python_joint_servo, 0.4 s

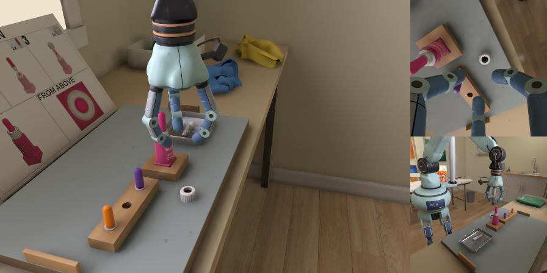R joints -28 34 88 -5 52 -104, 478 260 150, 0 0 -100, -71 71 0, 40, tips 0 -28 146, 24 14 146, -24 14 146. Torso joints 280. Base. Camera 185 643 417, 47 -73 -50, -85 -53 -2
arm.servo_j([-0.490, 0.588, 1.536, -0.084, 0.903, -1.817])
arm.gripper.move(0.040)
arm.move_thumb(0.000, -0.028, 0.146)
arm.move_index(0.024, 0.014, 0.146)
arm.move_middle(-0.024, 0.014, 0.146)
torso.move(0.280)
base.move(0.000, 0.000, 0.000)

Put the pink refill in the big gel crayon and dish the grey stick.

arm.servo_j([-0.501, 0.678, 1.591, -0.092, 0.762, -1.792])
